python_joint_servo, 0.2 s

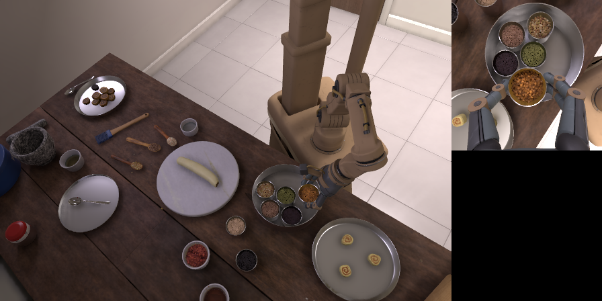R joints 24 15 76 -63 109 148, 289 -216 83, -20 -42 -88, -90 44 0, 49, tips 0 -32 122, 10 31 123, -10 33 123. Torso joints 265. Camera 586 -449 874, -55 8 -83, 34 93 -13
arm.servo_j([0.414, 0.267, 1.325, -1.098, 1.909, 2.577])
arm.gripper.move(0.049)
arm.move_thumb(0.000, -0.032, 0.122)
arm.move_index(0.010, 0.031, 0.123)
arm.move_middle(-0.010, 0.033, 0.123)
torso.move(0.265)

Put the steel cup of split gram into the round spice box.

arm.servo_j([0.412, 0.281, 1.355, -1.089, 1.873, 2.640])
arm.gripper.move(0.034)
arm.move_thumb(0.000, -0.022, 0.120)
arm.move_index(0.010, 0.024, 0.122)
arm.move_middle(-0.010, 0.024, 0.122)
